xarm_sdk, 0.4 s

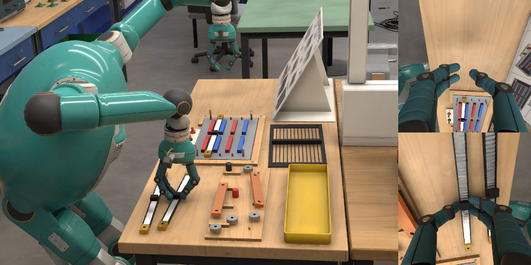R 361 -401 20, -7 2 -100, -99 15 7, 13, tips 0 -15 145, 12 15 146, -12 14 147. L 446 293 125, -1 0 -100, 100 -6 -1, 17, tips 0 17 146, 12 -16 147, -12 -17 147. Base. Camera 575 -1830 779, -10 92 -39, 100 8 -6
right.set_servo_cartesian([361.0, -400.9, 20.1, 175.9, 0.3, -98.7])
right.set_gripper_position(87)
right.move_thumb(0.0, -15.3, 145.1)
right.move_index(11.5, 15.3, 146.4)
right.move_middle(-11.5, 14.1, 146.6)
left.set_servo_cartesian([445.9, 293.0, 125.3, -179.7, -0.2, 86.3])
left.set_gripper_position(114)
left.move_thumb(0.0, 17.5, 145.6)
left.move_index(11.5, -16.4, 146.6)
left.move_middle(-11.5, -16.6, 146.7)
base.move(0.0, 0.0, 0.0)

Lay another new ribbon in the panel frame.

right.set_servo_cartesian([364.6, -388.3, 58.8, 176.0, 0.3, -98.7])
right.set_gripper_position(0)
right.move_thumb(0.0, -3.5, 140.0)
right.move_index(11.5, 4.6, 141.7)
right.move_middle(-11.5, 5.6, 142.8)
left.set_servo_cartesian([445.8, 292.8, 125.5, -179.7, -0.2, 86.3])
left.set_gripper_position(111)
left.move_index(11.5, -16.1, 146.7)
left.move_middle(-11.5, -16.2, 146.8)
base.move(0.1, 0.0, 0.0)
